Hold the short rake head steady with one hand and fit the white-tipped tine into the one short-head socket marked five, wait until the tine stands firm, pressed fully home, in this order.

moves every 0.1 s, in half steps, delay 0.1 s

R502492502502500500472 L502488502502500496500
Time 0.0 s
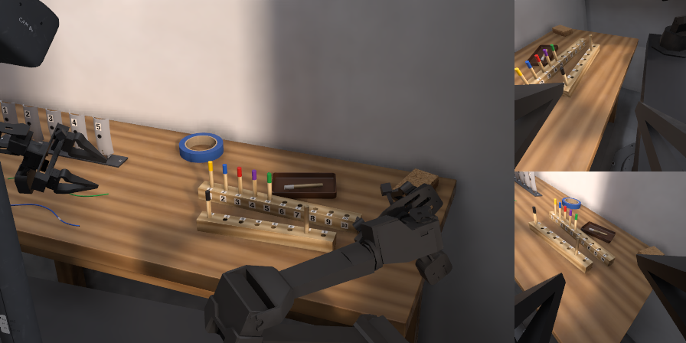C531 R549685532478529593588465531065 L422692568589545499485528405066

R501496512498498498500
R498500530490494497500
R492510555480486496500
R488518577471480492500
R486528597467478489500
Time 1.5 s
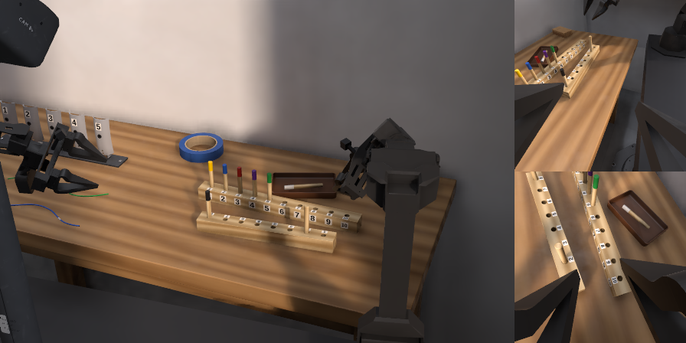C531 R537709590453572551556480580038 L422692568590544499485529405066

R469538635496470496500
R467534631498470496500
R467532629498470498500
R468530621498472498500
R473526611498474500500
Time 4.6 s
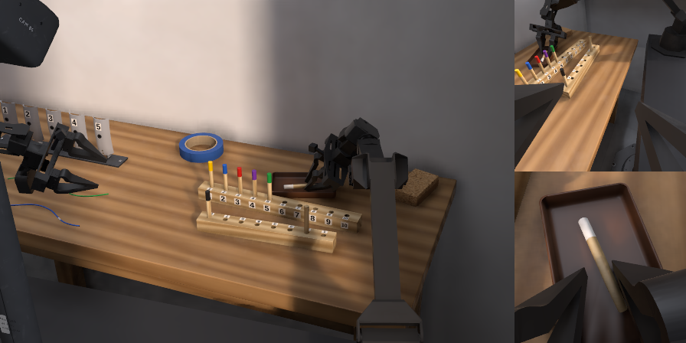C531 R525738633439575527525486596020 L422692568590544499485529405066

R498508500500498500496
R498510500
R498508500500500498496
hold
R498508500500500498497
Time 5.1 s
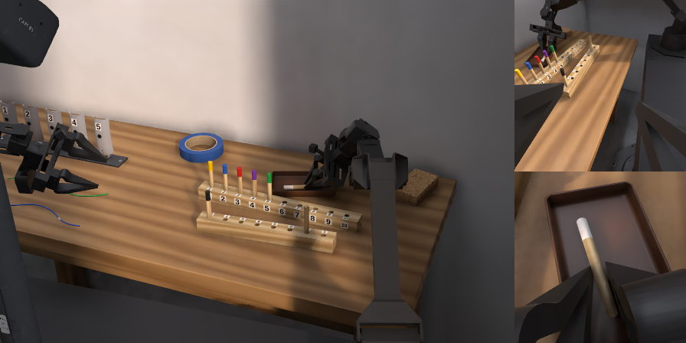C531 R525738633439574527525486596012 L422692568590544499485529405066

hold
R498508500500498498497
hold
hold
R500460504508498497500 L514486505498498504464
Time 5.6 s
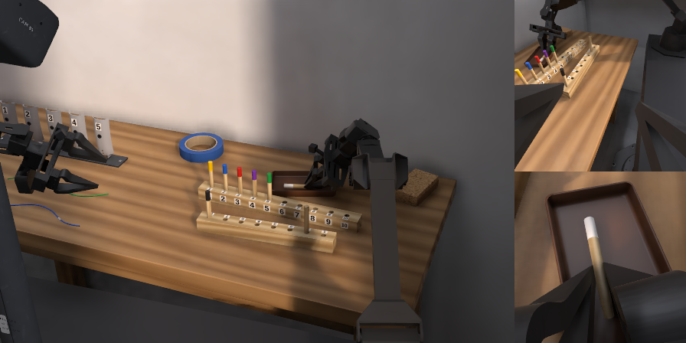C531 R525738634439574527525486596008 L422692568590544499485529405066

R500412506514498497500 L527482512495498512500
R500362502 L547478516494498523500
R498318496 L562478523496502530500
R480306480512498499500 L579480532497500534500
R462324457508498499500 L591482539495498535500
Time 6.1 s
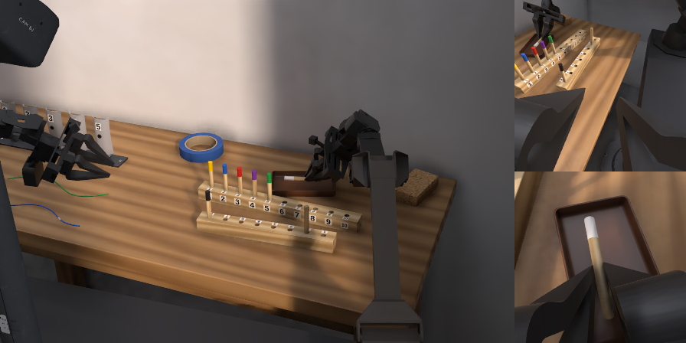C531 R525724632440575528525485596008 L430691571581559498484518403030

R437354437504496500500 L600482544493496531500
R415384419500494502500 L604482544492494523500
R404408412500494502500 L600480542491494515500
R402422408500496502500 L593476538493494509500
R402430410500496502500 L581474533492494503500
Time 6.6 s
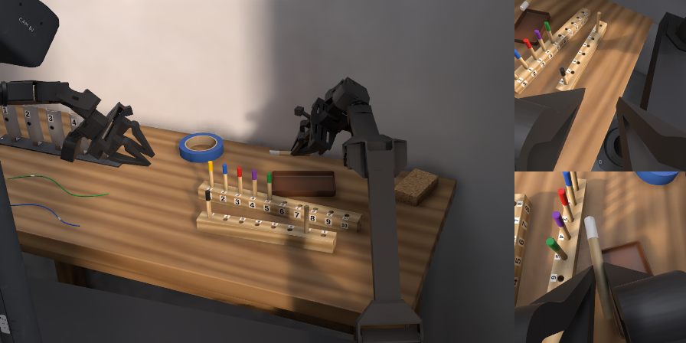C531 R513708619439575523523489597008 L448690579570572496486508401030

R404434412500496502500 L569474528494494499500
R405436414500496502500 L554476524494496497500
R405438414500498502500 L542476517496496496500
R407438413500498502500 L527478512
R411440415500498502500
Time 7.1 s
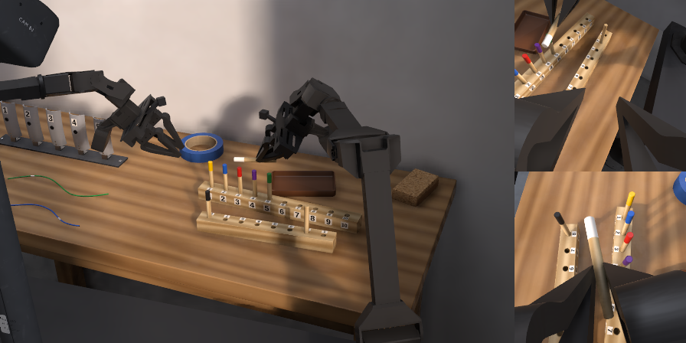C531 R493703602438576517521495598008 L460689583568573494489502401030

R421446422500496502500
R432450429
R443454440502498502500
R452454448
R460456459504498502500
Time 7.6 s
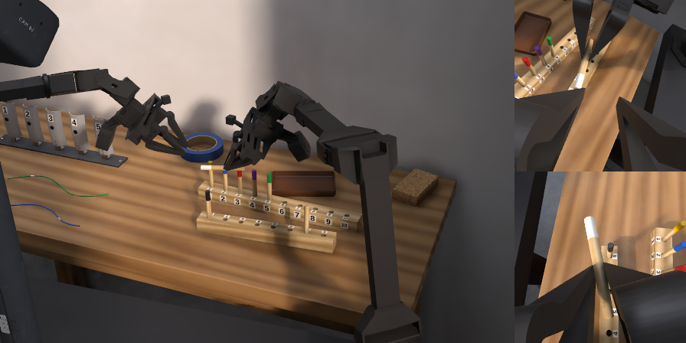C531 R479698587438577513519500598008 L461689583568573494489502401030

R471458468
R482462479
hold
hold
hold
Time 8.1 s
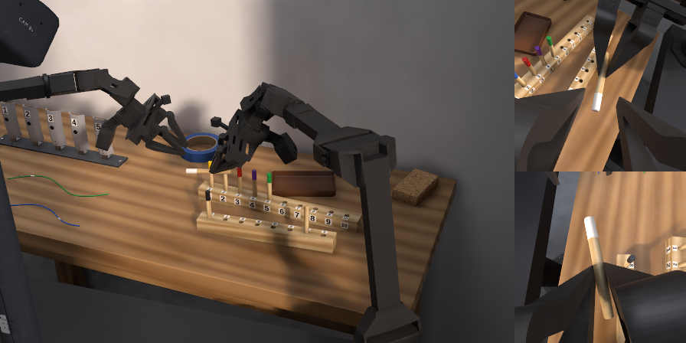C531 R474697583438578511518500598008 L461689583568573494489502401030

R500468498506502503500 L508498501
L514512501
L522526498
L526534494500498496500
L529532492501498494500
L531528491501498492500
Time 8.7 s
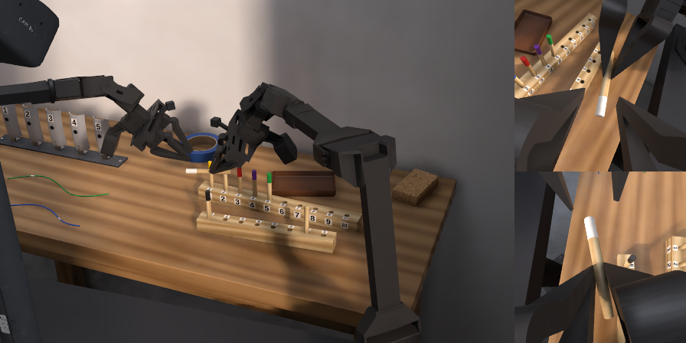C531 R474697583438578511519501598008 L464694584569572495490502400030

L527522492
L523518492
L519512492501500494500
L517508493501500494500
L511500493
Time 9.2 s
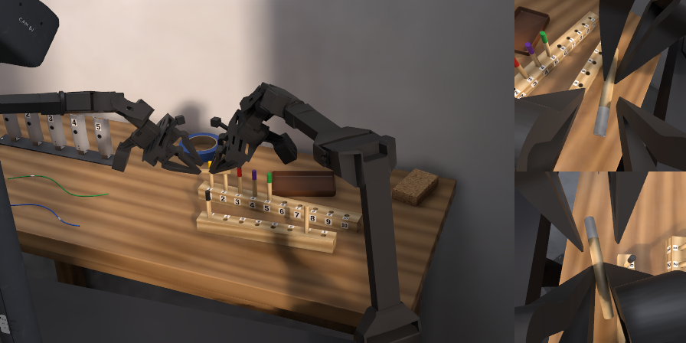C531 R474697583438578511519501598008 L468701583571571496491503400030

hold
hold
hold
L508486495500500496470
L511482493501500494500
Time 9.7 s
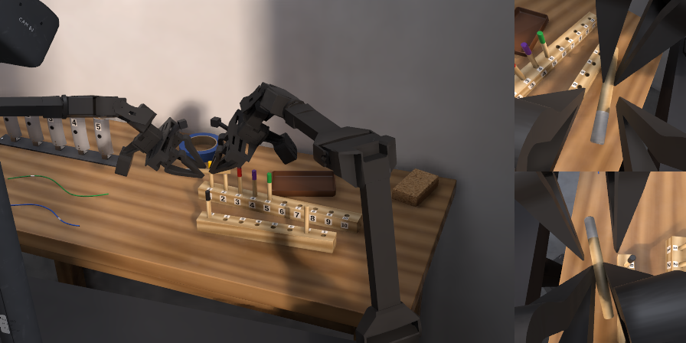C531 R474697583438578511519501598008 L469702582571570496491504400018

L513480493
hold
hold
hold
R496466494506500503540 L510476495
R496466494506500503540 L508474495
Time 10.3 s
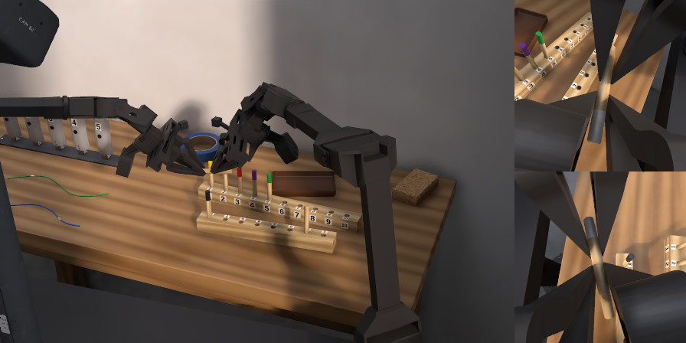C531 R474697583438578512519500598030 L469702582571570497492504400008

R496466494506500503528
R502466496 L506474500501500494500
R521458492 L506474500
R547452490506502501500
R583456487506504498500
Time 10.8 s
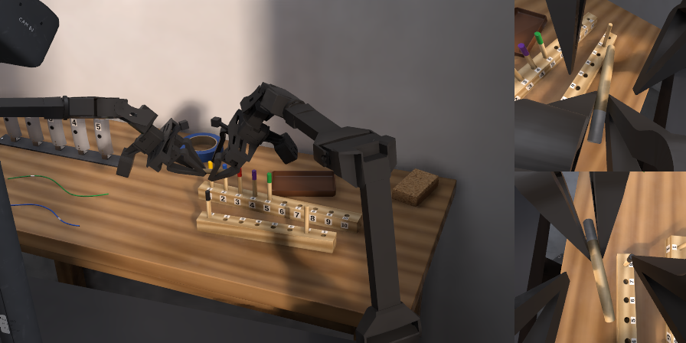C531 R475696582438578511518501598058 L470702582571570496492504400008

R611468487503508494500 L508474499503502494500
R625492486503512488500 L512474499519512492500
R629514485503516484500 L518476501540526493500
R625534486500518480500 L526482498564542493500
R623544488500518478500 L530490498580552495500
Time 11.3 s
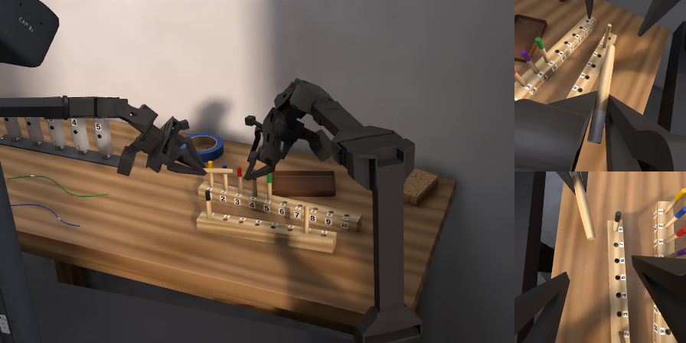C531 R497698580446583514525500597058 L471701582572570499483516403008

R622548490500518478500 L532494497590560499500
R617546488502518478500 L532496499595564502500
R611542487502518480500 L532496499597566506500
R601536486503516482500 L534496499595568510500
R585534487501514484500 L534494499595568514500
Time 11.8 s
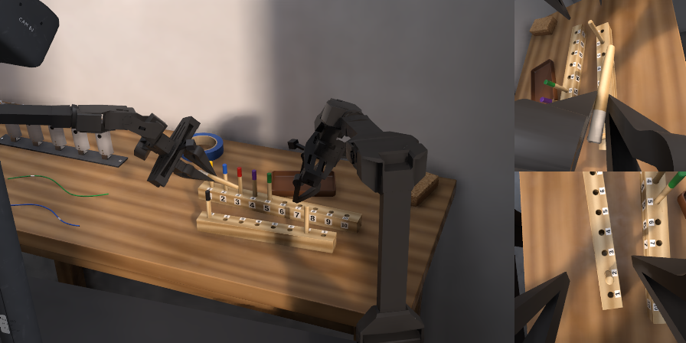C531 R520712578461591516537500593058 L475705582570570511445564447008

R571530490499510486500 L534494499594570516500
R554524494499508490500 L532496499592570520500
R540518497501506492500 L530496500590570525500
R526512498501504494500 L530496498589568527500
L530496498585568529500
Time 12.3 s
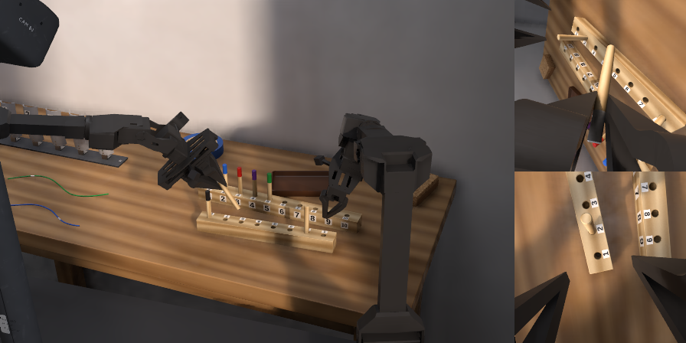C531 R533719576469594516543499590058 L481709582567571522426561526008

L530494496577564528500
L526494496568560526500
L522490498558550523500
L520488498550542520500
L516484499540532517500
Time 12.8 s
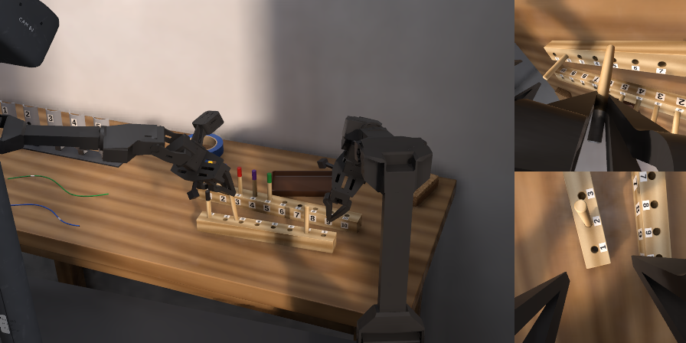C531 R533720576470594516544498590058 L485712581562572530441518578008

L514484497529526512500
L510480497518516504500
hold
hold
R502512502498502502500 L516478505504502496500
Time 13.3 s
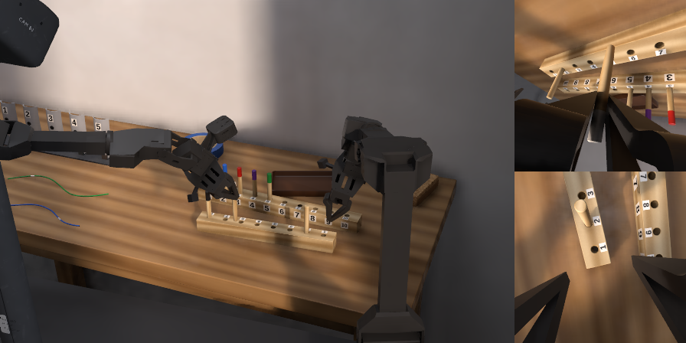C531 R533720576470594516544498590058 L486713581560573533452500588008

R500528500496502502500 L527478512
R500546500492504505500 L538482521506502498500
R498556500492504505500 L544484528
R500558500494504502500 L545486532506500498500
R500556500496504502500 L541488531
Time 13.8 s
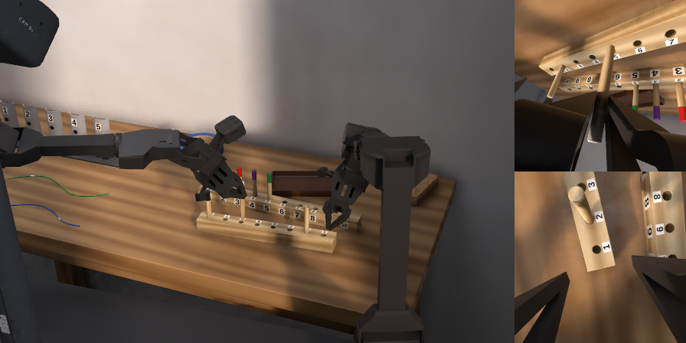C531 R533729575469594512545504589058 L493714584560573534453497588008

R500550502 L534490525506500496500
R500542502 L528492518
R500532504 L521492512
R502524502 L515490509
R502514502500500500500 L509484507502500496500
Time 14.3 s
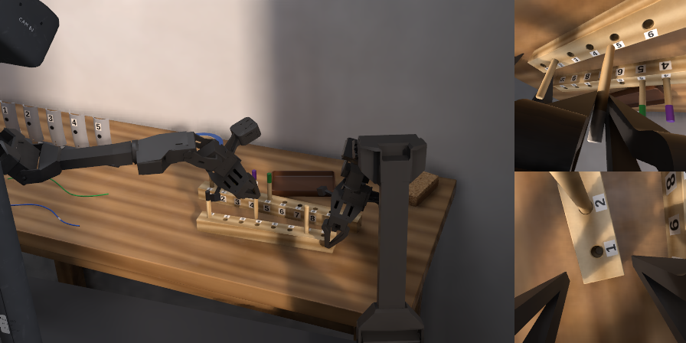C531 R533737575469594511546505589058 L497717587559572536453495588008

hold
R500500504 L504476506
hold
hold
R501492512504502502460
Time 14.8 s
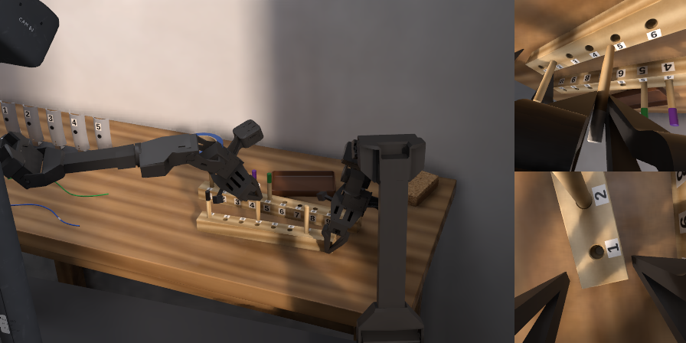C531 R533739575469594510545506589058 L498718587559572536454494588008

R502490520504500502460
R502490520504500502460
R501488518504500500490
R501488514504502500490
R501488512504502500490
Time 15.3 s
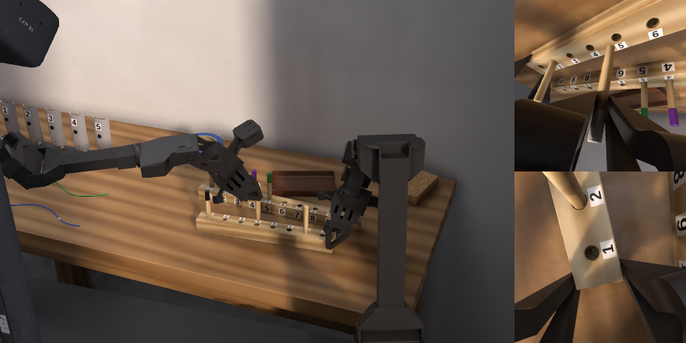C531 R533739576468594510545506589034 L498718587559572536454494588008

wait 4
L499454506501500492500
L495438508501498488500
L495436510
L497428510
hold
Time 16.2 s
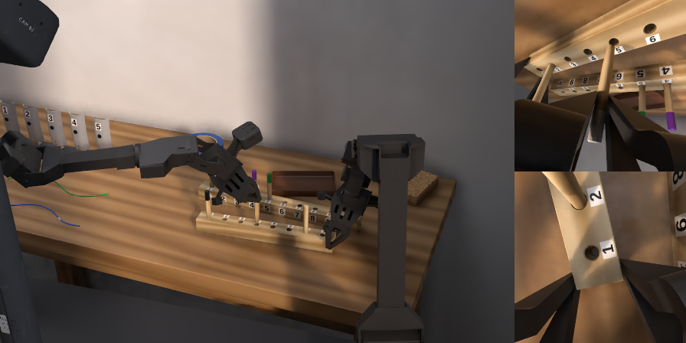C531 R533739576468594510545506589034 L497718588559572536453495588008

hold
hold
hold
L502444504
L502454504501500490500
L502460504
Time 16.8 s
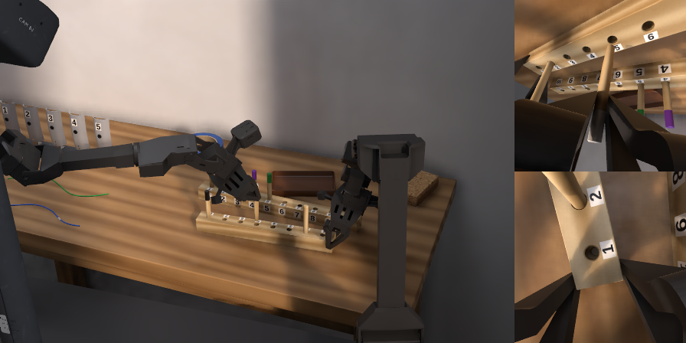C531 R533739576468594510545506589034 L497719588559572536453495588008

L502466506501500492500
L502468506
L502472506
L502480506
L504482506
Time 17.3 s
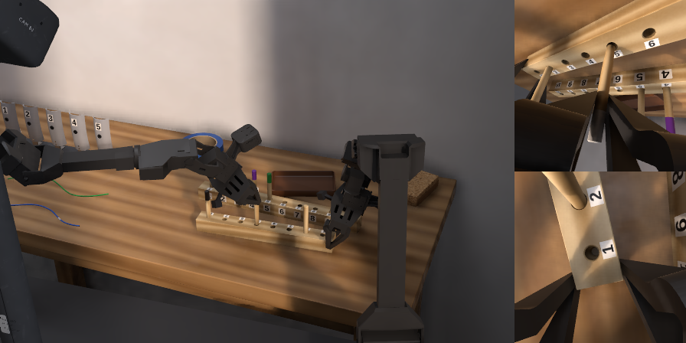C531 R533739576468594510545506589034 L497722588559572535453495588008

L504476506
hold
hold
L500486504500498498500
L498504504498498500500
L496518504498498502500
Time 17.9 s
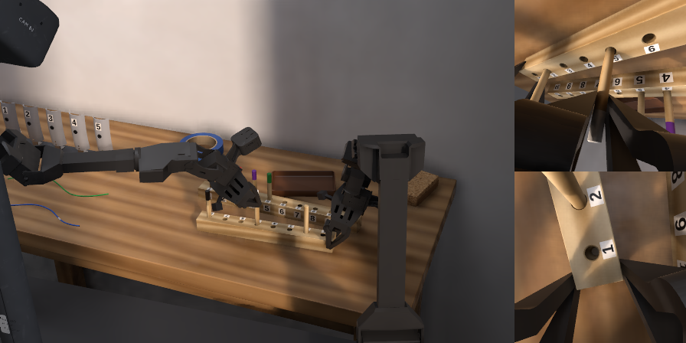C531 R533739576469594510545506589034 L497723588560572536453495588008

L494528502498498504500
L492538501497498506500
L490548501
L488550501497500508500
L486556501497498510500
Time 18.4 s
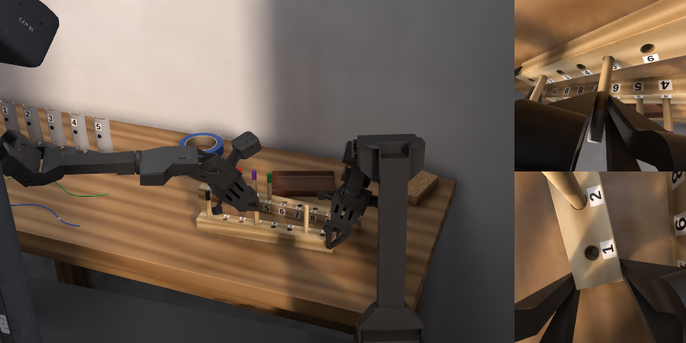C531 R533739576469594510545506589034 L497725588560572535453496588008

L486556501
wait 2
L482572499495498514500
L480588500495498516500
L478600498496498518500
L476608496494498521500
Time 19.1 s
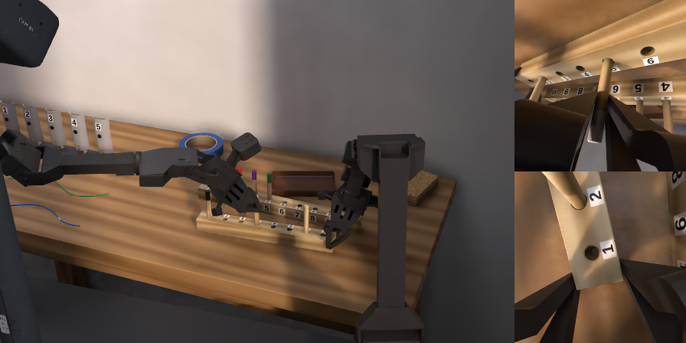C531 R533739576469594510545506589034 L497728588559573535452496588009

L474608496494498523500
L472602498
L474588500496498518500
hold
hold
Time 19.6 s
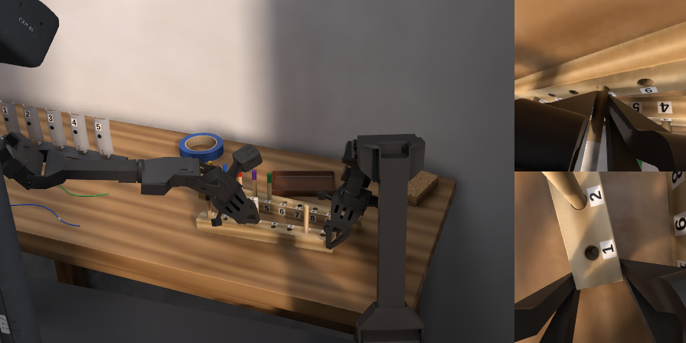C531 R533739576469594510545506589034 L496733588557575534453496588009

hold
L484542503497498510500
L490508505498498504500
L498480504500498496500
L504454506501500492500
L506448505501500490500
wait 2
R499488512504502500527 L506448505501500490524
R501488512
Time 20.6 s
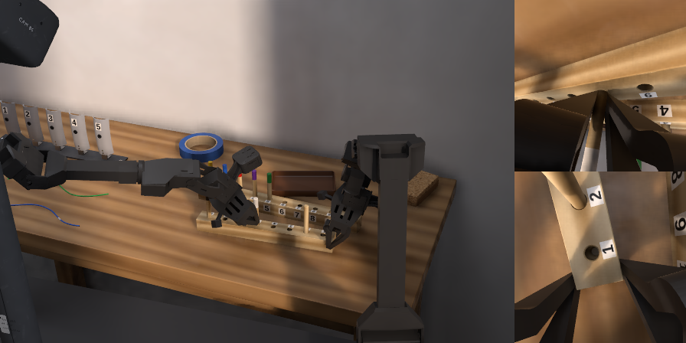C531 R533739576469594510545506589046 L496734588557575534453496588011

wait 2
L506448503
hold
R503472512506500501500 L500434500
R507444513508500501500 L492408495
R515414509510500503500 L479376488
R526386502515500507500 L470348480501500488500
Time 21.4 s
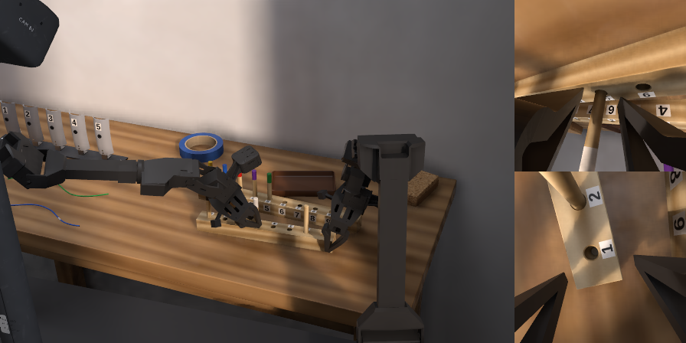C531 R533738576468594509545507589061 L495732588557575534452496588032

R537378489515502515500 L464340473
R542388476514502523500 L461348471
R544402470512502529500 L462364473
R540418469512500529500 L466378479501500492500
R532430469512500527500 L473394484
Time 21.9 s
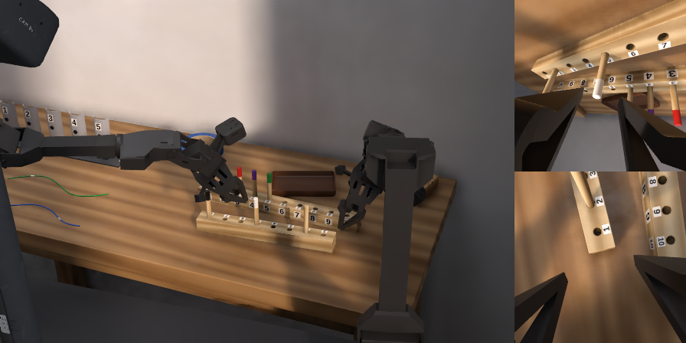C531 R541720572456589514544508589061 L488712583558574535452496588032

R526438476512502525500 L479406488
R520446480510502521500 L483420489
R517454487509502515500
R511464491507500509500
R504470496506500505500 L496448496
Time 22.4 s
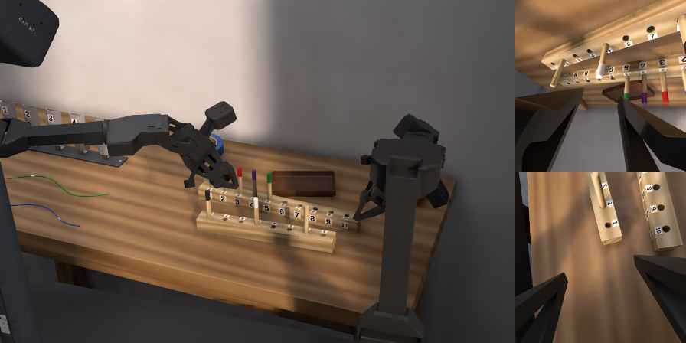C531 R547712568443580518544511589061 L484705582558574535452496588032

R500476498
hold
hold
hold
hold
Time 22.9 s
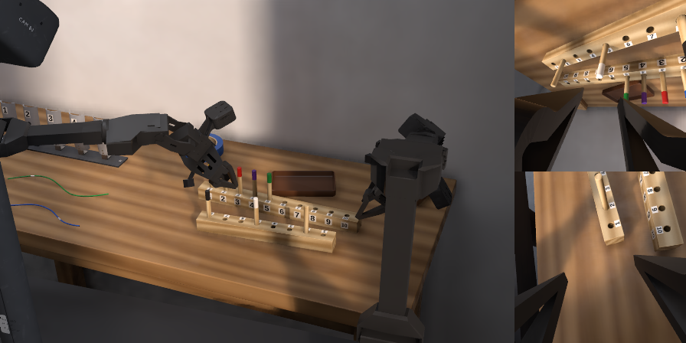C531 R547711567442580518543512589061 L484705582558574535452496588032

hold
hold
hold
hold
hold
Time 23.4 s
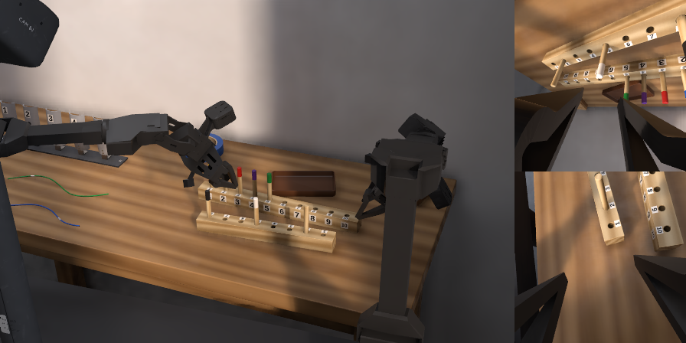C531 R547711567442580518543512589061 L484705582558574535452496588032

hold
hold
hold
hold
hold
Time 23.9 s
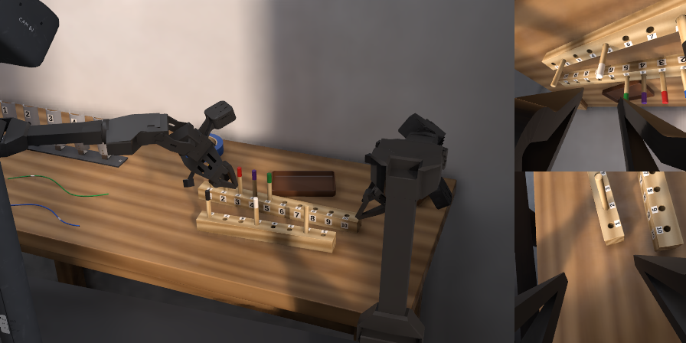C531 R547711567442580518543512589061 L484705582558574535452496588032

done
